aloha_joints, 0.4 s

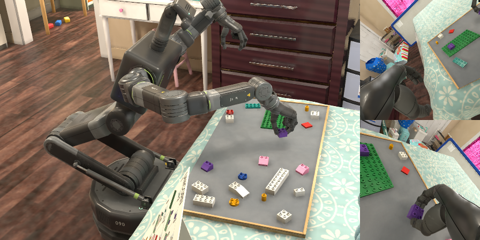R joints 128 42 -99 83 95 -54 7, 702 -179 73, 0 -1 -100, 83 56 0, 25, tips 17 24 124, 24 64 125, 8 64 125, -10 43 56, -22 42 51. L joints 152 68 -75 136 101 -103 71, 405 242 220, -1 0 -100, -100 -6 1, 56, tips 15 -11 124, 24 -80 125, 6 -83 125, -10 -40 66, -21 -39 60. Torso joints 49. Base. Camera 906 -1732 1000, -32 81 -49, 94 34 -5
[2.654, 1.184, -1.310, 2.369, 1.763, -1.793, 1.246, 0.58, 0.015, -0.011, 0.124, 0.024, -0.080, 0.125, 0.006, -0.083, 0.125, -0.010, -0.040, 0.066, -0.021, -0.039, 0.060, 2.232, 0.734, -1.735, 1.443, 1.660, -0.948, 0.130, 0.26, 0.017, 0.024, 0.124, 0.024, 0.064, 0.125, 0.008, 0.064, 0.125, -0.010, 0.043, 0.056, -0.022, 0.042, 0.051, 0.049, 0.000, 0.000, 0.000]

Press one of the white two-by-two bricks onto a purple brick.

[2.603, 0.724, -1.491, 2.390, 1.602, -1.721, 1.792, 0.48, 0.015, -0.018, 0.124, 0.024, -0.076, 0.125, 0.006, -0.076, 0.125, -0.010, -0.040, 0.066, -0.021, -0.039, 0.060, 2.135, 0.591, -1.574, 1.313, 1.973, -1.092, -0.539, 0.10, 0.022, 0.068, 0.105, 0.021, 0.045, 0.117, 0.005, 0.043, 0.115, -0.011, 0.043, 0.056, -0.022, 0.041, 0.051, 0.049, 0.000, 0.000, 0.000]
